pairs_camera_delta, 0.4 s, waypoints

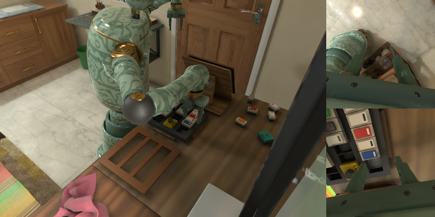R 125 38 939, 1 77 64, 81 37 -46, 57. L 81 -521 1412, 1 77 64, 100 2 -4, 57. Base. Camera 740, -1 -77 -64

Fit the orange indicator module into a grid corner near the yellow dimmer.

R: position x=+0 y=+0 z=+0 | base forward=+0 left=+3 turn_left=-1.9
